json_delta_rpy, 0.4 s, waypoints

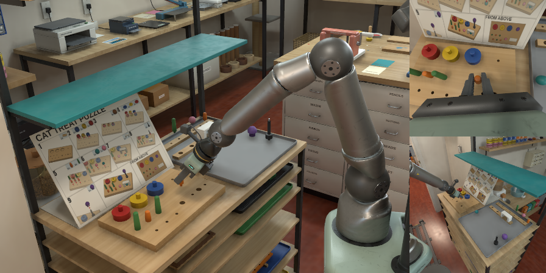R 575 -12 86, 63 -12 -76, -17 -99 1, 16. Base. Camera 192 1165 832, 22 -87 -44, -97 -22 -5

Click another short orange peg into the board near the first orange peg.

{"arm": {"position": {"x": 6.8, "y": 140.7, "z": -16.7}, "grip": 0.00}}
